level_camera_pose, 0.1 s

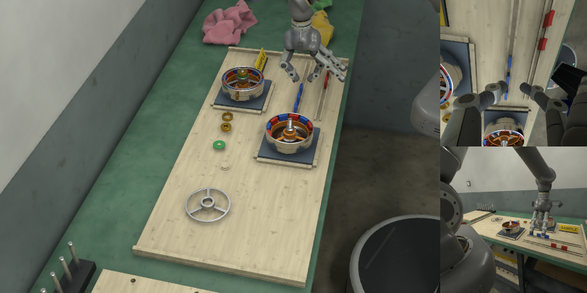R 204 1065 1497, 6 100 -4, 98 -6 -19, 23, tips 0 -24 176, 30 124 157, 0 22 178, -30 125 157. Camera 1174, -4 67 74, 100 6 0
R551766624506600496598494481023t500500500i500500500m500500500r500500500

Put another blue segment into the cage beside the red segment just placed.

R551772633505600498596495474023i500499500
